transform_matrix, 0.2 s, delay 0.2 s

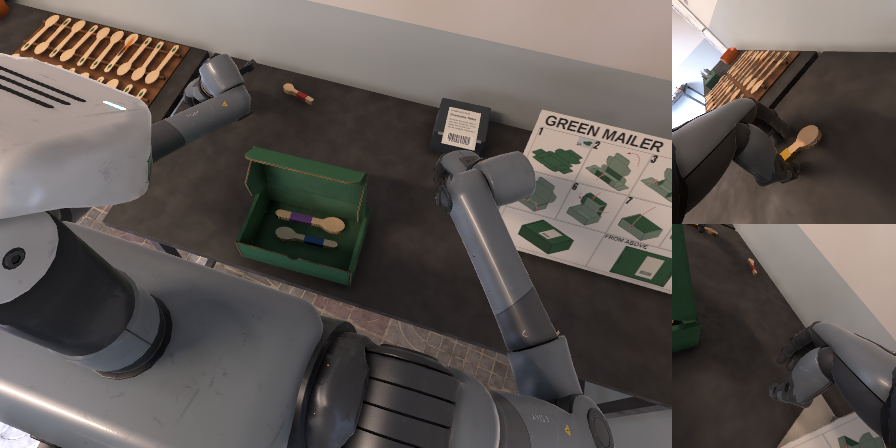R 538 -244 912, 0 0 -100, 88 47 0, 30, tips 16 23 124, 26 70 125, 6 70 125, -15 70 121. L 668 364 796, 1 0 -100, -32 -95 0, 39, tips 17 -19 124, 26 -74 125, 6 -74 124, -15 -73 121. Base. Camera 19 -183 1659, 45 15 -88, 32 -95 0
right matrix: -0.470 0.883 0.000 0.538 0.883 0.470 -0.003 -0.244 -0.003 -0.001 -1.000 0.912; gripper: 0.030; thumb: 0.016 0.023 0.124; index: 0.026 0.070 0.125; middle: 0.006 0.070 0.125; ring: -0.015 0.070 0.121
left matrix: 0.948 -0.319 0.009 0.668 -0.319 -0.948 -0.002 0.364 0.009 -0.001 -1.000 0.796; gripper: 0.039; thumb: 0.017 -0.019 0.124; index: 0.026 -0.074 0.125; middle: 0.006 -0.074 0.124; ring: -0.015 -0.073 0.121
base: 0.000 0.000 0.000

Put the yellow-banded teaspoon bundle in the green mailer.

right matrix: -0.470 0.883 0.000 0.538 0.883 0.470 -0.003 -0.244 -0.003 -0.002 -1.000 0.912; gripper: 0.031; thumb: 0.017 0.023 0.124; index: 0.025 0.070 0.125; middle: 0.006 0.071 0.125
left matrix: 0.948 -0.319 0.004 0.667 -0.319 -0.948 -0.003 0.364 0.005 0.002 -1.000 0.794; gripper: 0.025; thumb: 0.017 -0.024 0.124; index: 0.025 -0.065 0.125; middle: 0.006 -0.065 0.124; ring: -0.015 -0.067 0.121
